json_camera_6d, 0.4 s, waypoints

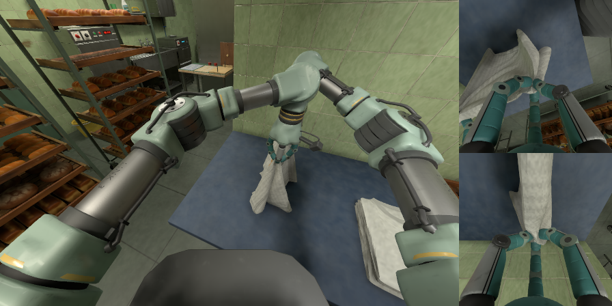R 245 -106 646, 6 65 76, -60 -58 54, 4, tips 0 -11 146, 11 6 147, -6 4 148. L 161 21 508, 0 74 67, -38 62 -68, 4, tips 0 1 147, 11 -9 147, -12 -9 146. Base. Head 0 42. Camera 675, 0 -74 -67
{"right": {"position": [0.245, -0.106, 0.646], "rotation": [-0.795, 0.490, -0.359, -0.605, -0.584, 0.541], "gripper": 0.004, "thumb": [0.000, -0.011, 0.146], "index": [0.011, 0.006, 0.147], "middle": [-0.006, 0.004, 0.148]}, "left": {"position": [0.161, 0.021, 0.508], "rotation": [0.923, 0.256, -0.287, -0.384, 0.622, -0.682], "gripper": 0.004, "thumb": [0.000, 0.001, 0.147], "index": [0.011, -0.009, 0.147], "middle": [-0.012, -0.009, 0.146]}, "base": [0.000, 0.000, 0.000], "head": [0.000, 0.734]}

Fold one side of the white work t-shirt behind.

{"right": {"position": [0.244, -0.137, 0.618], "rotation": [-0.795, 0.490, -0.359, -0.604, -0.585, 0.541], "gripper": 0.041, "thumb": [0.000, 0.020, 0.124], "index": [-0.025, -0.014, 0.113], "middle": [0.033, -0.019, 0.108]}, "left": {"position": [0.161, -0.011, 0.480], "rotation": [0.923, 0.256, -0.286, -0.384, 0.623, -0.682], "gripper": 0.041, "thumb": [0.000, -0.030, 0.122], "index": [-0.026, 0.015, 0.112], "middle": [0.023, 0.013, 0.114]}, "base": [0.000, 0.000, 0.000], "head": [0.000, 0.735]}
